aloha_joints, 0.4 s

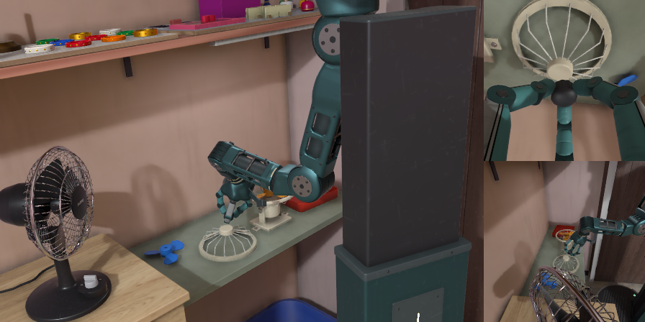R joints -34 9 93 -37 -100 -55, 466 173 903, 39 19 -90, -5 98 18, 24, tips 0 -21 152, 17 10 151, -18 10 152. Torso joints 798. Base. Camera -799 524 1549, 89 -29 -34, -33 -94 -9
[-0.599, 0.163, 1.623, -0.643, -1.744, -0.962, 0.16, 0.000, -0.021, 0.152, 0.017, 0.010, 0.151, -0.018, 0.010, 0.152, 0.798, 0.000, 0.000, 0.000]

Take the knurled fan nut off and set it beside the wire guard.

[-0.700, 0.195, 1.513, -0.240, -1.888, -0.103, 0.06, 0.000, -0.004, 0.145, 0.002, -0.004, 0.141, 0.000, -0.004, 0.141, 0.798, 0.000, 0.000, 0.000]
